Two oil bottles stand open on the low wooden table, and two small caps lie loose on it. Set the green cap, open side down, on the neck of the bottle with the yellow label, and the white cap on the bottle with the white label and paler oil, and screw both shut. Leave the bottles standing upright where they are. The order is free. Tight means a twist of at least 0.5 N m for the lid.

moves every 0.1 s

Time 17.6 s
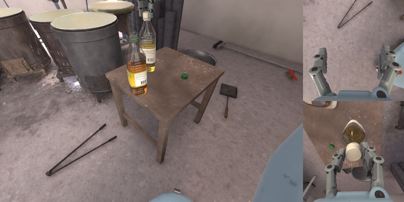C545 R493537413500600500439500579035e525496342 L386576264497589546600507494104e437552180

R459490481500485500500 L510505529510510494500
R452495477500483500500 L512504533512511493500
R447496473500482500500 L514503536513512493500
R447494471500482501500 L515501539515511493500
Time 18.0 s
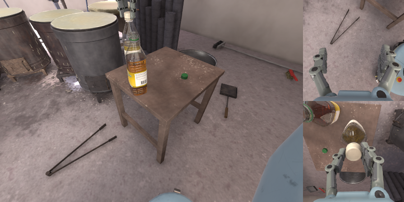C545 R473536404501600500422500563035e515497338 L392578278513580559598499479104e437551187

R448492470500481501500 L516498540516510493500
R449491469500481501500 L515495540516510494500
R450490467500481500500 L514493540517509494500
R451489466499481500500 L514491539518507494500
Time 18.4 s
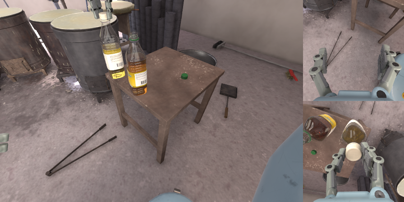C545 R452534391500600500408500539035e502496331 L398577295529563572594497465104e437550196

R453488464500481500500 L513489539518505494500
R454490462500481501500 L513488539518504494500
R456492461500480501500 L512486539518503494500
R458494459499480500500 L511485537518502494500
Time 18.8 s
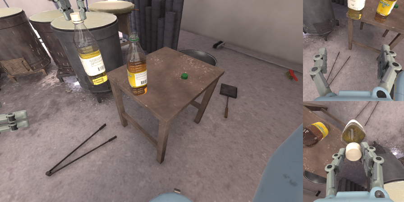C545 R433531376500600500401500512035e490493323 L403572311538540583591498459104e436548204

R461498456500480500500 L509485534517500495500
R465503454500480500500 L507486530515499495500
R470507453500481501500 L506488526512499496500
R474510454499482500500 L505489522510498497500
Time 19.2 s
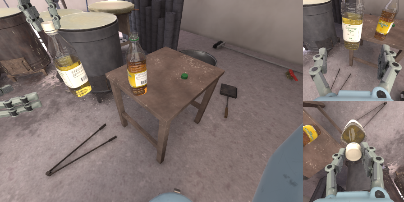C545 R419534357500600500401500484035e482496312 L406567323539521589591500460104e436545212

R479509458499485500500 L504491516507498497500
R485506464500488500500 L503494511505498498500
R490502473500491500500 L501496506503499499500
R494498481500494500500
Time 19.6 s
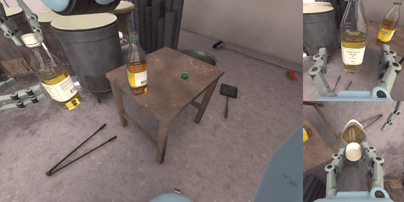C545 R413537344500600500405500468035e478501303 L407565328538514591592500462104e436543216

R497496490
hold
hold
R501497500
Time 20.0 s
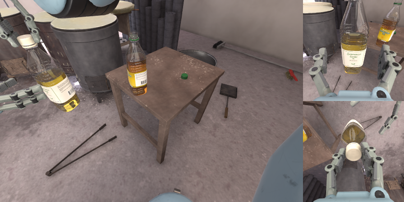C545 R412537342500600500406500467035e477501301 L407565328538514591592500462104e436543216

hold
hold
hold
R501496499 L501498499
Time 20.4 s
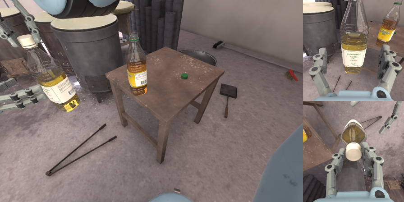C545 R412537342500600500406500467035e477501301 L407565328538514591592500462104e436543216

hold
hold
hold
L505500507
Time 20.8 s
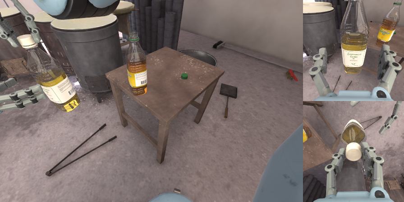C545 R413537342500600500406500467035e477501301 L407565328538514591592500462104e436543216

L510502516
L514503528
L516504534
L515503535
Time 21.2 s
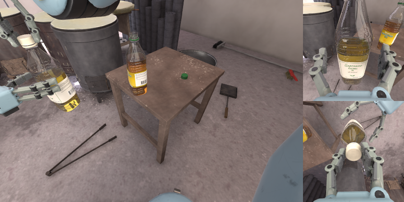C545 R413537342500600500406500467035e477501301 L413567339538514591592500461104e437539224

L513504530500499500488
L509502521
L506502513
hold
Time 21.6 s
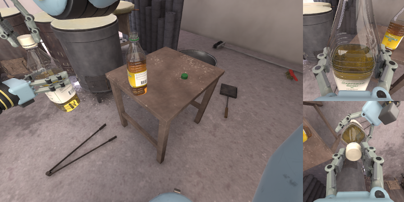C545 R413537342500600500406500467035e477501301 L416568348538514592592500462092e435533232

hold
hold
L500499499500500500483
hold
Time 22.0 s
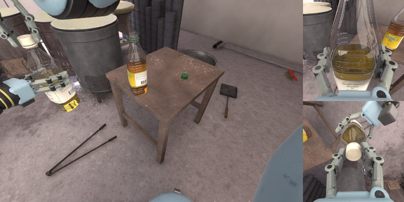C545 R413537342500600500406500467035e477501301 L416568348538514592592500462089e435532232

L501499500
hold
hold
hold
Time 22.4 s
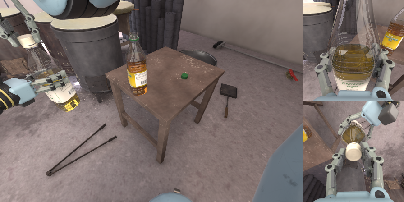C545 R413537342500600500406500467035e477501301 L416568348538514592592500462077e435532232

R500496499500503500500
R500497499500520500500 L500499500500500501490
R500497499500540500500
R500497499500551500500
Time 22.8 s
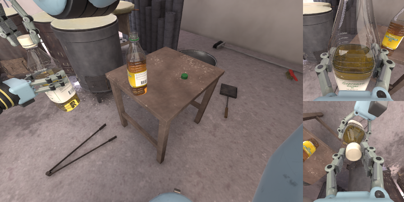C545 R413537342500600500400500503035e477501301 L416568348538514591592500462077e435532232

R500497499500551500500
R499496499500547500500
R500496500501541500500
R500497500501526500500
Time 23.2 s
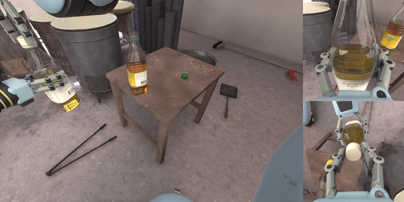C545 R412537342501600500419501558036e477501301 L416568348540514591592499460076e434531233

L501499500500498501500
hold
R500497500500502501500
hold
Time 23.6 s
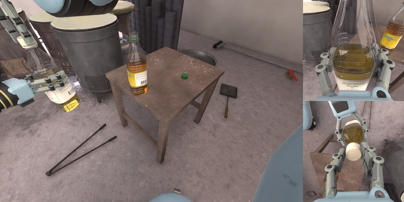C545 R412537342501600500421501561035e477501301 L416568347540514591592499460076e434531233

L500499501501498501522
hold
hold
hold
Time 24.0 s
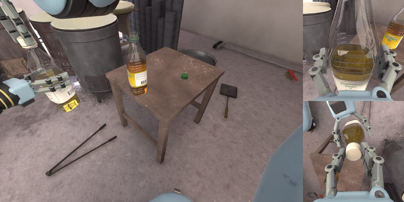C545 R412537342500600500422500562035e477501301 L416568348538514591592500461103e434531233

R501497500 L500498499
R504496506500502500500 L498498494
R507495515500504500500 L496498488
R513492526500508500500 L492497477
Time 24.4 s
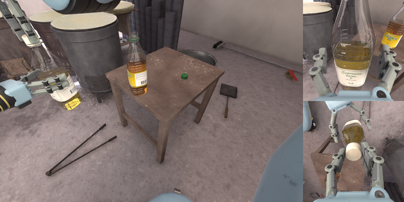C545 R414537346500600499424500565035e478500303 L415567345538514591592500462104e435534230

R518489535501512500500 L488494468
R524485543501515500500 L487493463
R527483547501517500500 L487493464
R531483548500518500500 L490495472
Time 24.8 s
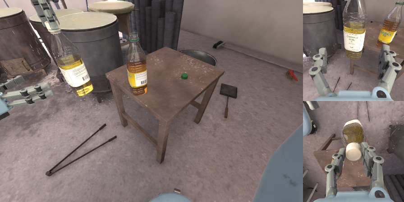C545 R424532364500600500441500581035e483495314 L409565330538514592593500462104e438542219

R534486547500519500500 L494496482
R538490545501519500500 L497497491
R541496542501519500500
R544501538500518500500
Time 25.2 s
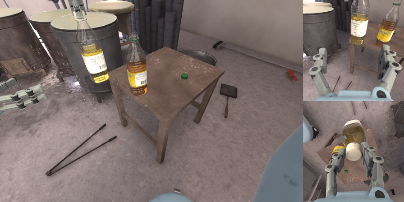C545 R439530382500600500465500594035e491491325 L408565327538514592592500462104e437544215

R547504535500518500500
R549506533501518500500
R550507531501518499500
R552507528500517499500
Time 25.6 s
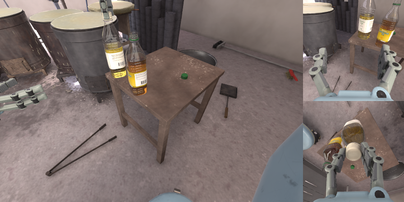C545 R460534396500600500490500599035e503495332 L408565327538514592592500462104e437544215

R553505527500517500500
R554503526500517500500
R553501526500517500500
R552500524500516499500
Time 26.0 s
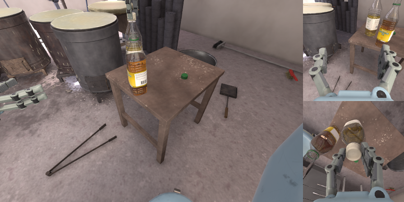C545 R481537407500600499514501599035e517498338 L408565327538514592592500462104e437544215

R548501522501515499500
R540504517501514499500
R530507513501512500500
R518509507500508500500
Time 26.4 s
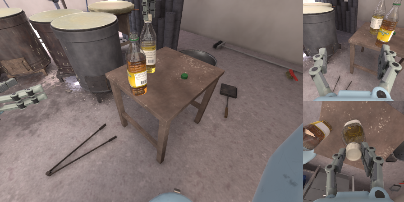C545 R497541414500600500532500595035e526498342 L408565327538514592592500462104e437544215

R509509503500505500500
R503508500
R501505500
hold
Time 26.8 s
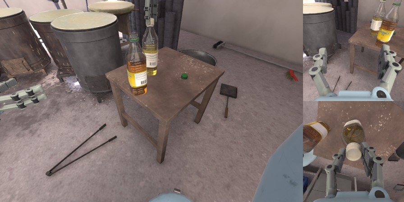C545 R498544415500600500535500594035e528499342 L408565327538514592592500462104e437544215

R500500499
hold
hold
hold
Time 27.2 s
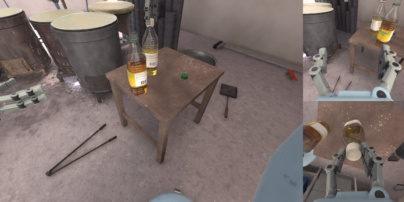C545 R498544415500600500535500594035e528499342 L408565327538514592592500462104e437544215

hold
R501500500
L499500500
hold
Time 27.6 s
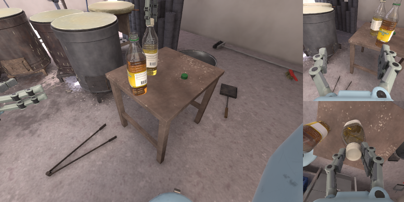C545 R498544415500600500535500594035e528499342 L407565327538514592592500462104e437544215

hold
L500499500
hold
R500502500500501500525
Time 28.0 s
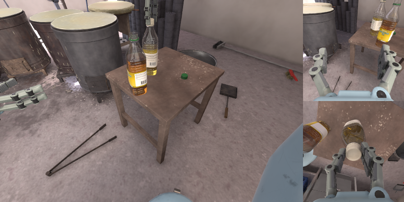C545 R498544415500600500535500594035e528499342 L407565327538514592592500462104e437544215

hold
hold
hold
R500499499
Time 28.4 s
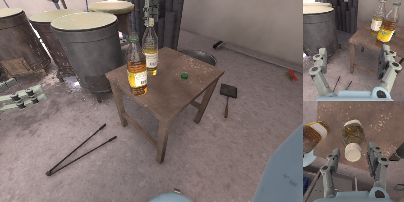C545 R498545415500600500536500593060e528499342 L407565327538514592592500462104e437544215

hold
R501495500500497500500
R502487500501493501500
R507480500503487501500
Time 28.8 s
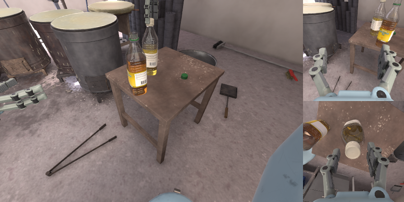C545 R499542415500600501529499596060e528499342 L407565327538514592592500462104e437544215

R514480499506480500500
R522484500510474500500
R528492500513470499500
R533500500515468498500
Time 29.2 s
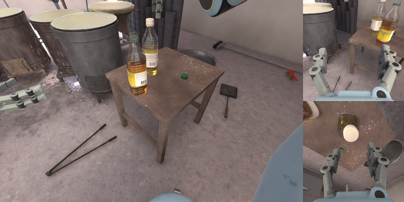C545 R508537415497599516492484598060e540508340 L407565327538514592592500462104e437544215

R535507500517467496500
R535514501517467494500
R533521503516467492500
R529530502512467490500
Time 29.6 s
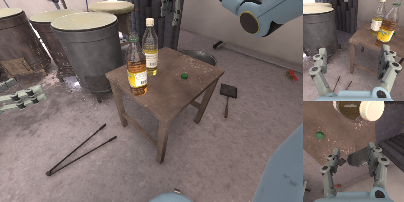C545 R522544416494593537447466578060e565516334 L407565327538514591592500462104e437544215

R525540500507467488500
R523547495500467487500
R524549489493466486500
R525547484488465486500
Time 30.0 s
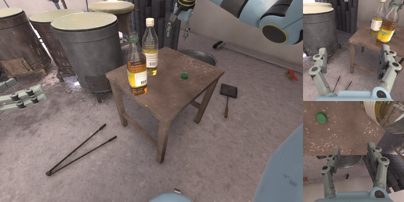C545 R532563413494595531412480543060e576519328 L407565327538514592592500462104e437544215

R525544481486464487500
R524543479486463489500
R524542479486462491500
R521541481487464493500
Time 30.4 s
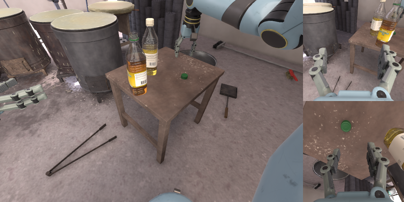C545 R542581405498600510400498494060e576521327 L407565327538514592592500462104e437544215

R518538484490468495500
R512532489493474497500
R507524494496481498500
R503514498498489499500
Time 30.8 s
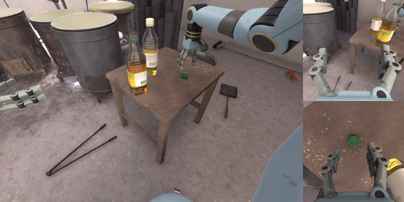C545 R546594401500600500408500461060e571524326 L407565327538514592592500462104e437544215

hold
R501500500500499500500
R500499500
hold
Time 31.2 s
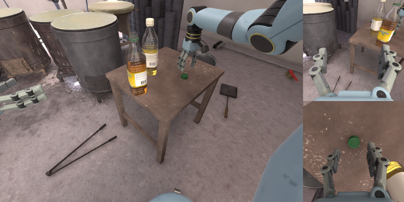C545 R546594401500600499409500459060e571524326 L407565327538514592592500462104e437544215

R500505500
R500515500
R499525500
R499530500
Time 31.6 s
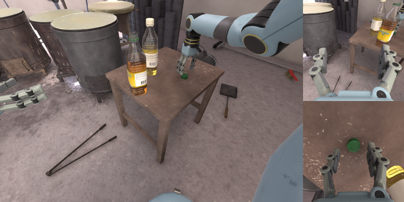C545 R546602401500600499409500459060e567525326 L407565327538514592592500462104e437544215

R500527500501500500500
R500520500
R500511500
hold
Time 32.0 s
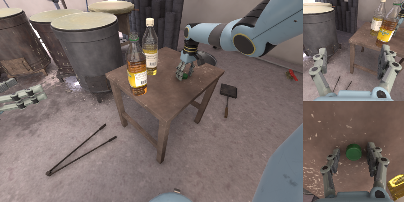C545 R546609401500600500409500459060e562526327 L407565327538514592592500462104e437544215

R500501500
R500500500500500500460
R500500500500500500460
R500499500500500500460
